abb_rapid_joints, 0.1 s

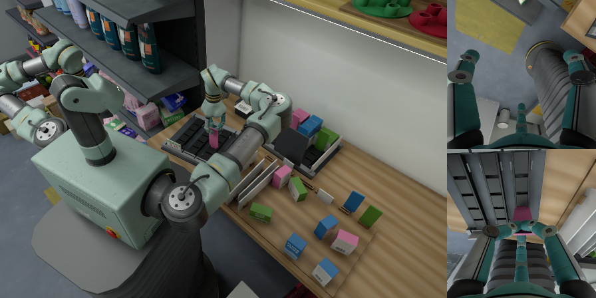R joints 99 15 -99 93 -110 100 -12, 482 -20 130, -5 0 -100, -54 -84 3, 1, tips 0 -7 146, 6 2 146, -11 6 147. L joints 110 89 -87 136 -122 133 -47, 272 401 205, 0 0 -100, 68 -74 0, 142, tips 0 82 147, 71 -41 147, -71 -41 147. Torso joints 383. Base. Camera -200 -450 929, 57 32 -75, 50 -87 1
T_ROB_R: MoveAbsJ [98.8,15.2,-99.1,93.0,-110.2,100.5,-11.8], vmax, fine, tool0;
T_ROB_R: g_MoveTo 1.3;
T_ROB_R: Set_thumb [0.0,-7.4,145.8];
T_ROB_R: Set_index [6.0,2.3,145.9];
T_ROB_R: Set_middle [-10.5,6.2,147.0];
T_ROB_L: MoveAbsJ [110.0,89.2,-87.2,136.2,-122.3,133.1,-47.3], vmax, fine, tool0;
T_ROB_L: g_MoveTo 142.1;
T_ROB_L: Set_thumb [0.0,81.9,146.6];
T_ROB_L: Set_index [71.1,-41.1,146.5];
T_ROB_L: Set_middle [-71.1,-41.1,146.5];
Set_torso [383.1];
Set_base [0.0,0.0,0.0];

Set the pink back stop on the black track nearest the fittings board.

T_ROB_R: MoveAbsJ [98.8,15.2,-99.1,93.0,-110.3,100.4,-11.7], vmax, fine, tool0;
T_ROB_R: g_MoveTo 0.0;
T_ROB_R: Set_thumb [0.0,2.4,140.3];
T_ROB_R: Set_index [-7.4,-4.2,136.8];
T_ROB_R: Set_middle [4.9,-3.4,137.7];
T_ROB_L: Set_thumb [0.0,82.0,146.6];
Set_base [0.1,0.1,0.0];
